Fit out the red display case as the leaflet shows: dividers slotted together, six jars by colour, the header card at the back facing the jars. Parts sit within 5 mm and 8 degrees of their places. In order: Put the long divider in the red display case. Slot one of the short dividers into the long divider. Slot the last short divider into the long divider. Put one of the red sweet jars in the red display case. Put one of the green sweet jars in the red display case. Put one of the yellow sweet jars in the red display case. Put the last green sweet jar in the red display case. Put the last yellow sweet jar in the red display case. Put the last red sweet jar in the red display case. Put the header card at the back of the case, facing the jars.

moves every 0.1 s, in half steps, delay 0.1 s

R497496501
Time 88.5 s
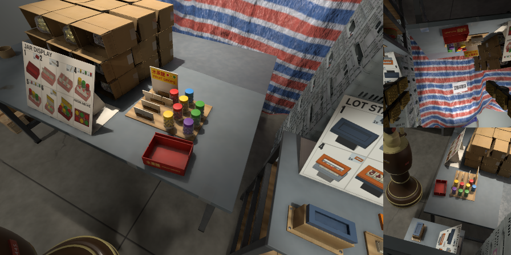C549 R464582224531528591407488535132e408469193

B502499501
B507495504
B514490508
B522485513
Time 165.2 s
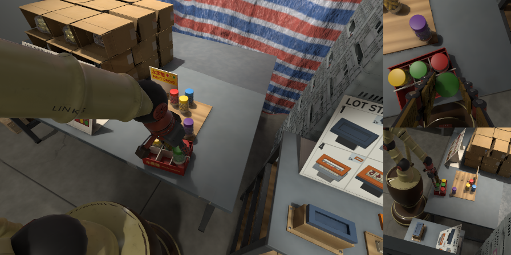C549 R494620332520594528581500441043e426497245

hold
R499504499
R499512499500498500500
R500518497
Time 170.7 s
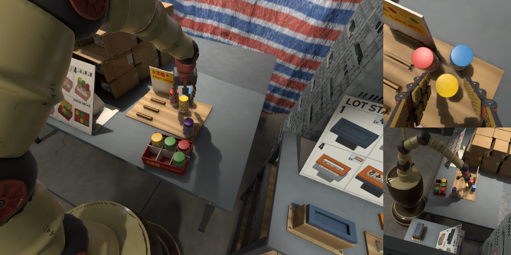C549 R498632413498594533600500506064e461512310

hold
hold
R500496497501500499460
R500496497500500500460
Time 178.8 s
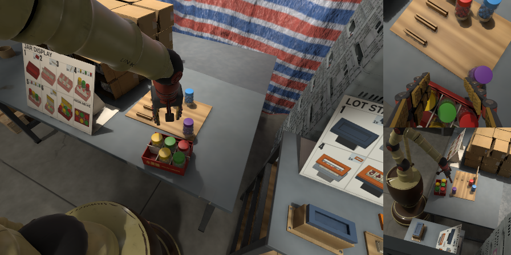C549 R483619369495594533598500517064e444497271

R506492611503526500500
R506492611503526500500
R506494611503524500500
R504494609503524500500
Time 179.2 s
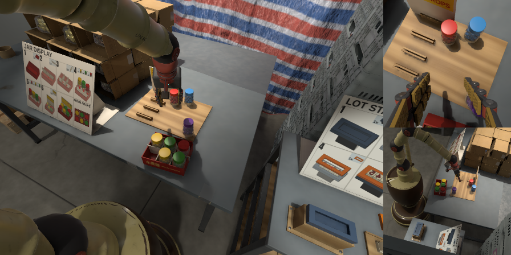C549 R484618392500594533600500499064e449500287

R504496609504524499500
R504498606504524499500
R504506594503522500500
R505514574503518500500
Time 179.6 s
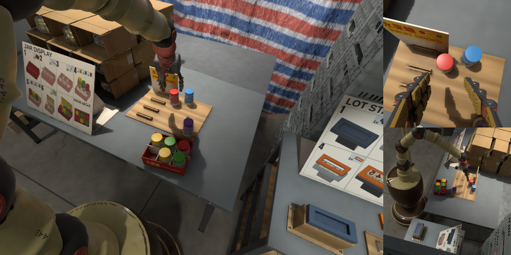C549 R485617415506594534598500483064e451505303

R503520543503512500500
R503520516503508500500
R503514500
R500504497501502499500
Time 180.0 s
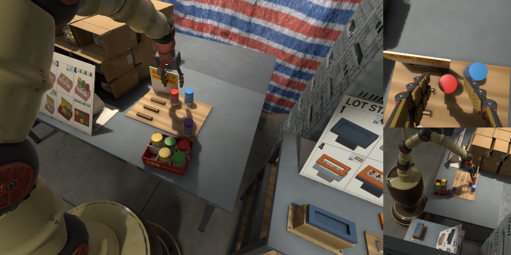C549 R485621426509594533596500473064e452510313

R500498497
hold
hold
hold
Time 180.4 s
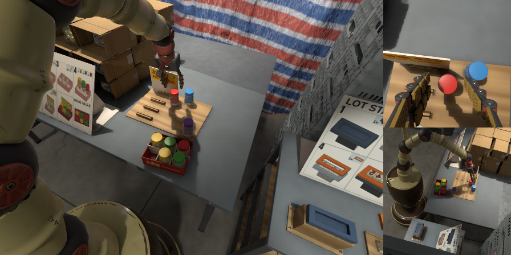C549 R485622426510594533596500472064e452510313

hold
hold
R503496497
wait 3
R499510496
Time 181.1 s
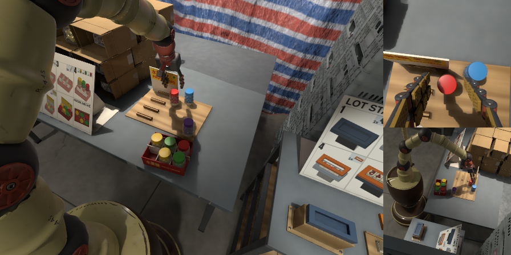C549 R486622426510594533596500472064e452510313

R499524496
R499538496
R497538497
R499536496
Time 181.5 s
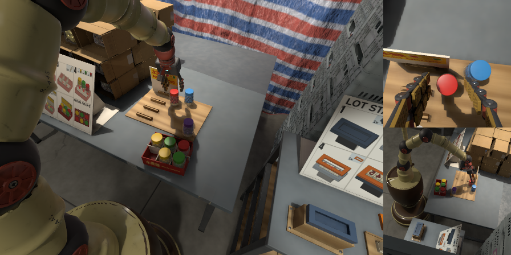C549 R486628426510594533596500472064e453512315

R499528496
R500514497
R500502497
hold
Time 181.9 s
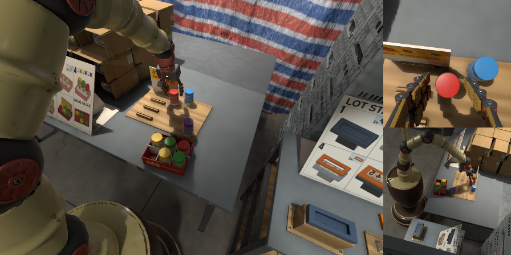C549 R485634426510594533596500472064e453514317

R500496497500500500460
R500496497500500500460
R500496497500500500460
hold
hold
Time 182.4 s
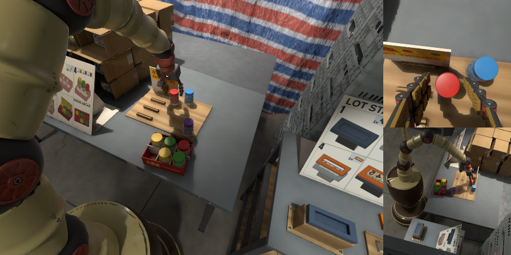C549 R485634426510594533596500472061e453514317

R501496499501500501460
R501496499501500501460
R500496497500500500490
R500496497500500500490
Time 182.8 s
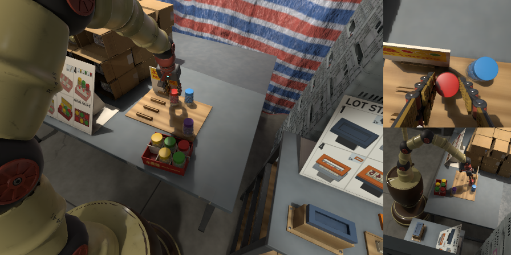C549 R485634426510594534596500472043e453514317

R500496497500500500490
hold
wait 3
R500480497
R500462497
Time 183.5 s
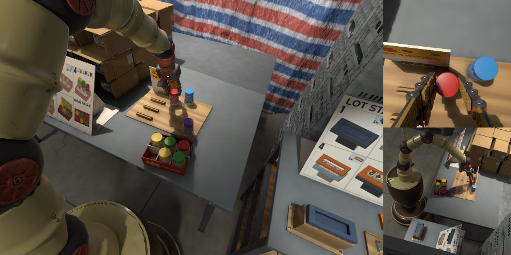C549 R485634426510594533596500472042e453514317

R499438493501494499500
R497426481500488500500
R491430449500480500500
R486444416500474500500
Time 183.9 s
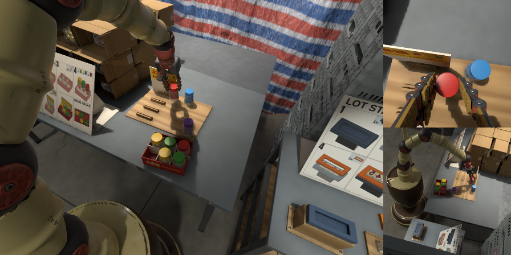C549 R485624424509594534597500476042e452510312

R482458390500470500500
R479464384499470501500
R478472383499470501500
R479474384499468501500
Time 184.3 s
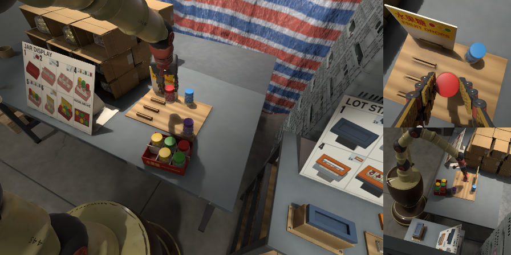C549 R481615405502593536600499495042e449501293

R479474381497468500500
R479474381497468500500
R479476381499470501500
R479478381499470501500
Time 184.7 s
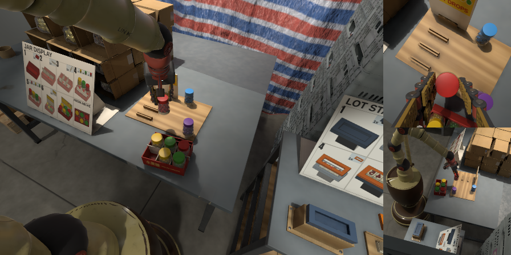C549 R477610381495593536599499517042e443496273

R479480381497468500500
R478484383497468500500
R479498387497470500500
R481516396497472500500
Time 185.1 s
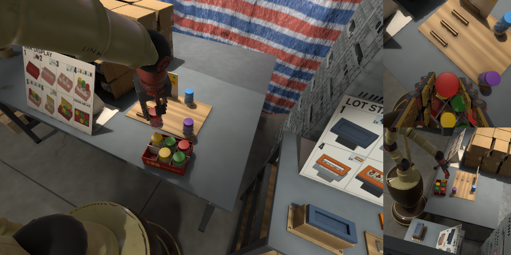C549 R472606358487593534592499538042e434495254

R487542420497482500500
R491558449
R497554476
R501538489
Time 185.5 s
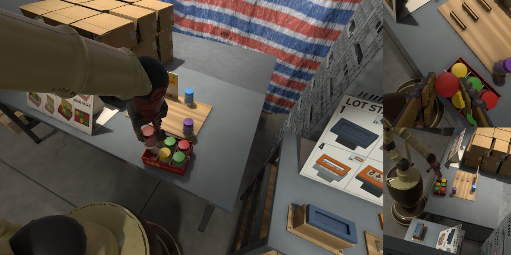C549 R469614342483593531587499550042e429497247

R500516494500500500500
R500504494
hold
hold
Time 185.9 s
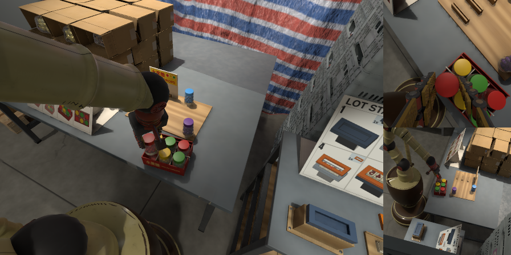C549 R469619341483594531587499550042e430498249

R500506497
R497514497
R497518497
R500518497
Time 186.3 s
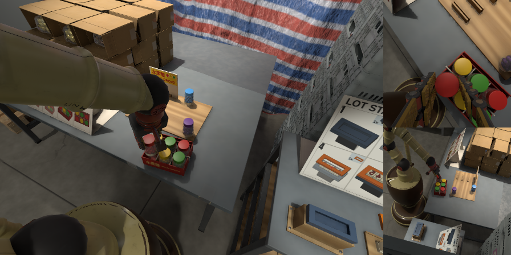C549 R468621340483594531587500550042e430498250

R500520497
R500524497
R500528497
R500532497
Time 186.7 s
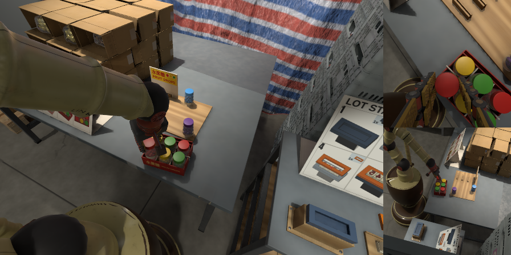C549 R468626340483594531587500550042e432498252

R500532497
R500528497
R500522497
R500514497
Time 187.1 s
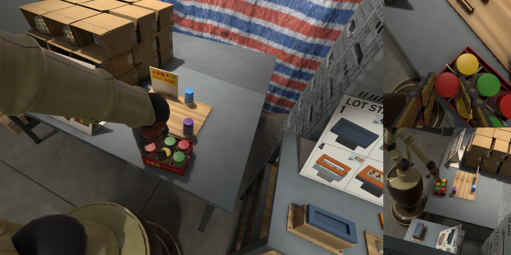C549 R468633341483594531587500550042e435499256

R502506496
hold
hold
hold
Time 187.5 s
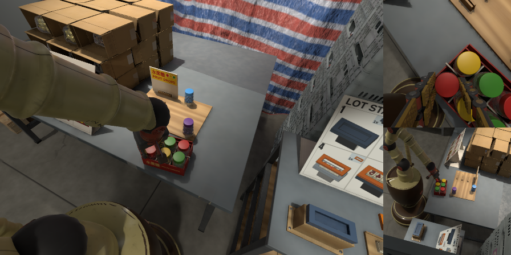C549 R468635340483594531587499550042e436500257

R501498499500500500510
R501498499500500500508
hold
hold
hold
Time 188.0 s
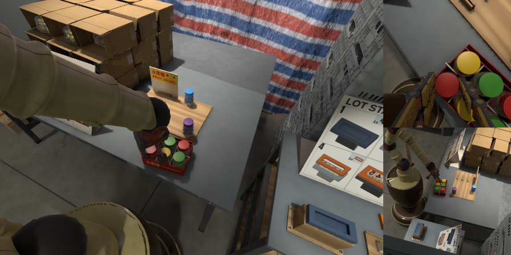C549 R468635341483594531587500550045e436500257

hold
hold
hold
R500482497
R500466500500498500500
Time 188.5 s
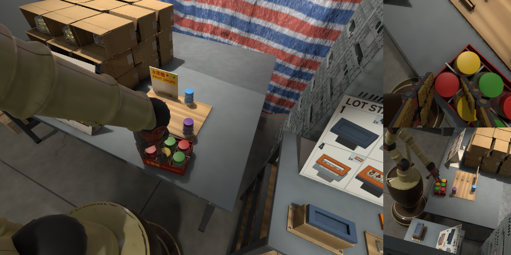C549 R468635340483594531587499550051e436500257

R500444506500496500500
R503432519500492500479
R509436549500488500500
R513450580500484503500
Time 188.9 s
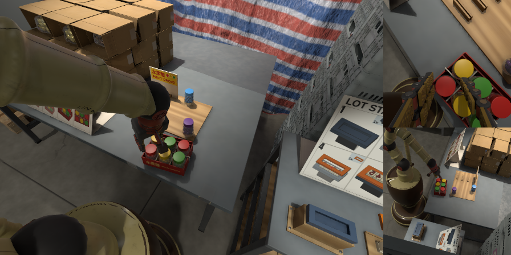C549 R469624343482594530585499553051e433498253

R514462603500482503500
R516466610501482501500
R516468607503482500500
R516468604504482502500
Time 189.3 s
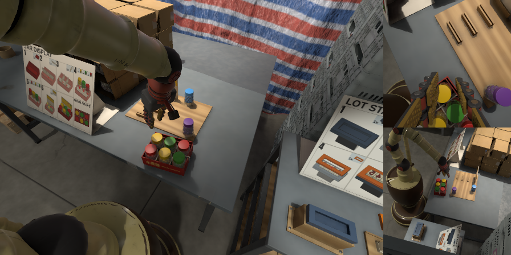C549 R472617364478594527578500563029e442497267

R514470606504482502500
R516470607503482500500
R516472607503484500500
R516472607504484502500
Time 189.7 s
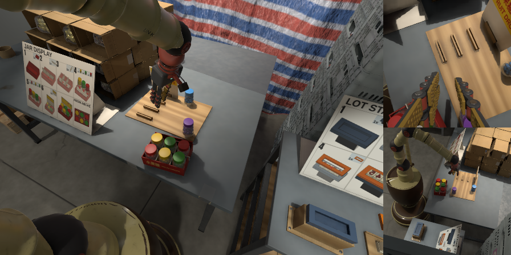C549 R475611386474594524569501573030e450500284

R516474607504482502500
R516474607503482500500
R516476607503482500500
R514476608503482500500
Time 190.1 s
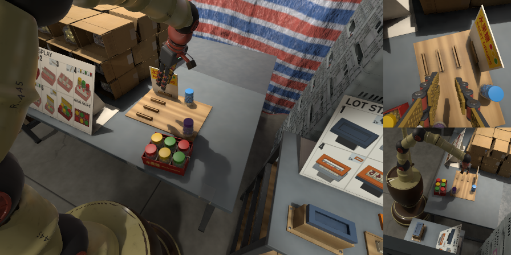C549 R478606409471594520559501581030e457506302

R517478609503484500500
R516480604504484502500
R514488593504486502500
R512498576503488500500
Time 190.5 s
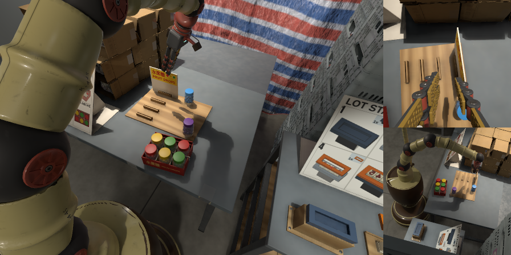C549 R481602431468593517549501587030e463516322

R506512546503490500500
R503518519
R500512500503498500500
R502500496
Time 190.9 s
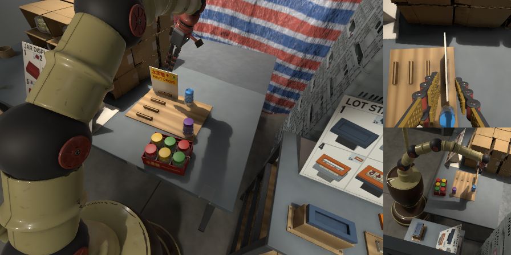C549 R483605440467593515543500590030e466526333

hold
hold
hold
hold
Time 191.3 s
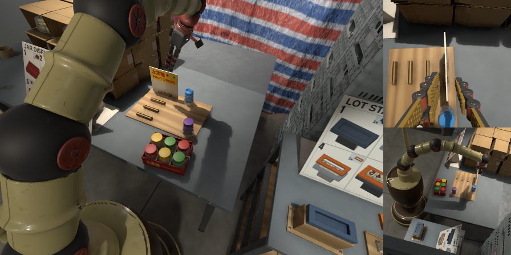C549 R483606440467593516543500590030e466526333

R497510494
R496526496501502501500
R496540496
R499542496
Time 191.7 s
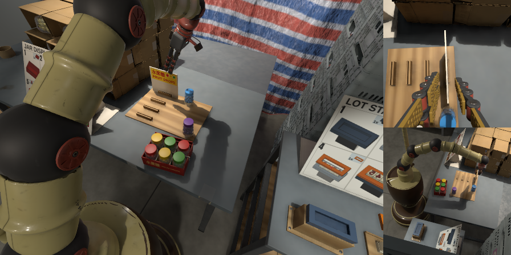C549 R482609440467593517544500590030e466526332

R499538496
R500530497
R500514497
R500504497
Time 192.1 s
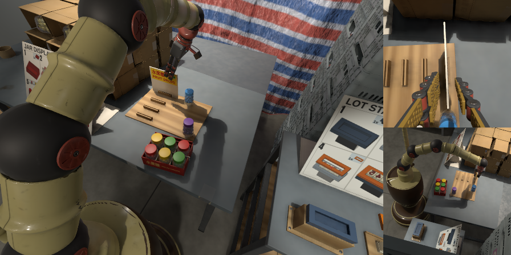C549 R482617440467593517544500590030e466528334

hold
R500496497500500500470
hold
hold
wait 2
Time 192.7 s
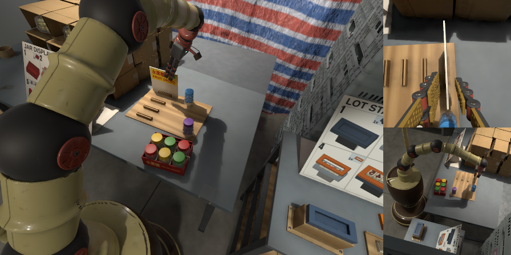C549 R482618440467593516544500590030e466528334

hold
hold
hold
hold
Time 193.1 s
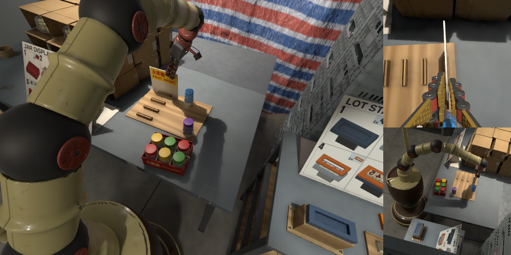C549 R482618440467593516544500590003e466528334

hold
hold
hold
hold
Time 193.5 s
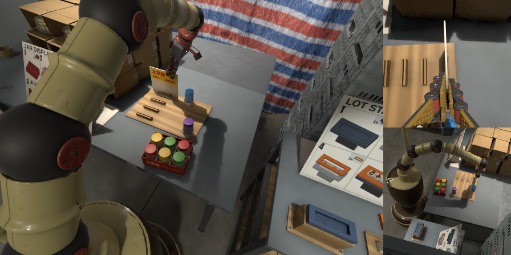C549 R482618440467593516544500590002e466528334

hold
R500480497
R500460494
R502436490
R504426480500498500500
R511430450500496500500
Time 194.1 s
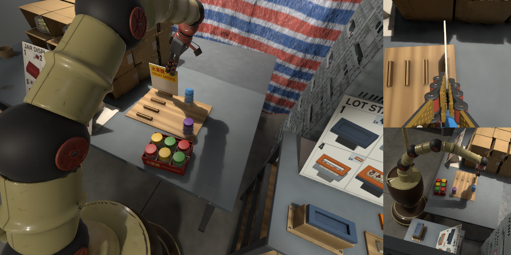C549 R482611439467593517544500590002e466526332

R519444416500496500500
R523456391499494501500
R524460384499494501500
R524466384499494501500
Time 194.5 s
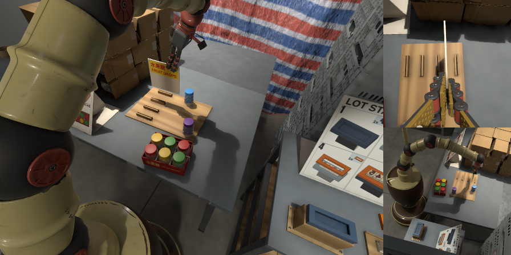C549 R485600425467593517542499591002e465515320

R524470384497494500500
R523470382497492500500
R523470382
R524472384499494501500
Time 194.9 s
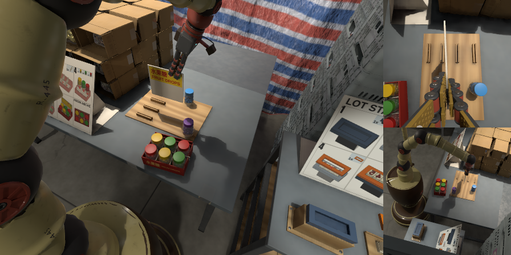C549 R490594401466593515538499593002e462506303

R525474381497494500500
R525478381497492500500
R526480382497492500500
R524494387
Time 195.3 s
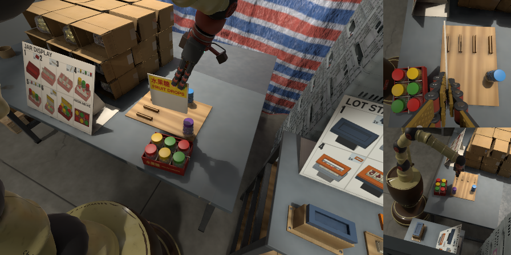C549 R494589378465593514535499594002e458499287

R522510396499494501500
R517538420
R511556450
R505556476
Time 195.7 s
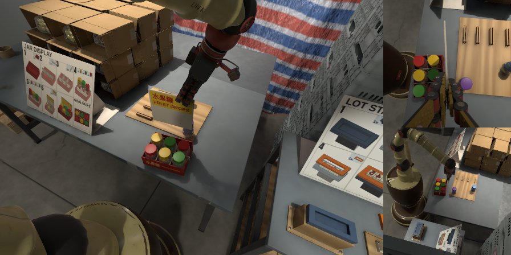C549 R498591357464592513531499595002e454497277

R502540490
R500518494
hold
hold
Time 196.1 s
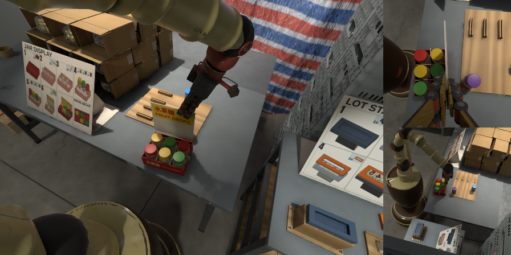C549 R499601355464592512531500595002e456498278

R499496499
hold
hold
hold
R499498499
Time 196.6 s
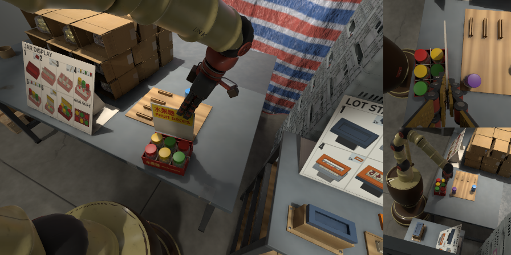C549 R499601355464593512531500595002e456498278

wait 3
R496502496499500499500
R496510493
R496514493
R499514496
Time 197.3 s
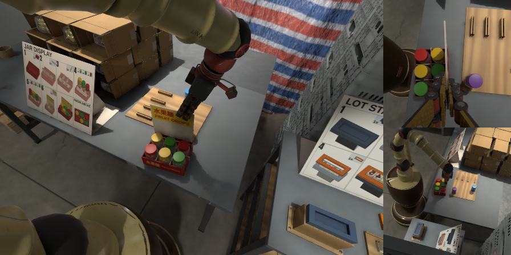C549 R498603354465593511531500595002e455498278

R500510500
R500510500
R500508500
R500508500
